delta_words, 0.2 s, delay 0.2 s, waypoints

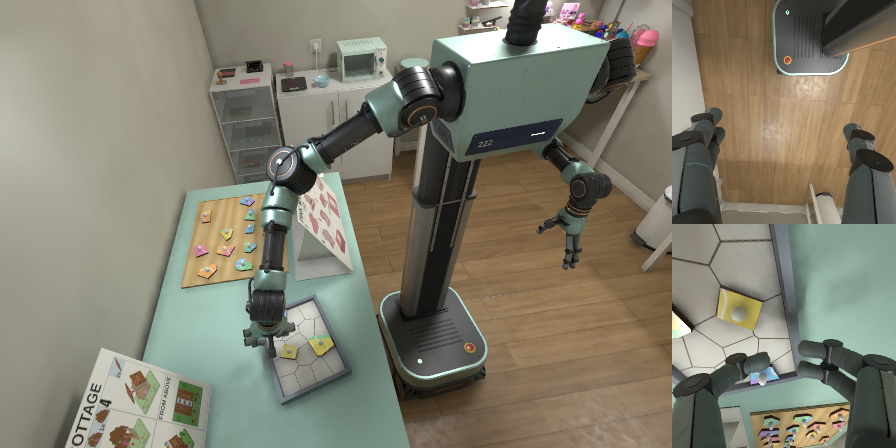R -227 874 475, -19 96 20, -95 -12 -29, 26, tips 0 -22 130, 12 21 130, -12 21 130. L 643 845 743, -3 100 0, -17 0 99, 126, tips 0 75 145, 12 -74 147, -12 -74 147. Base. Camera 930, -4 69 72, 100 5 0

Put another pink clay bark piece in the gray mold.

R left 70 away 30 tipnear 7 ccw 23 tipright 9 open 1t500499500i500500501m500500500 L right 1 away 1 B500499500
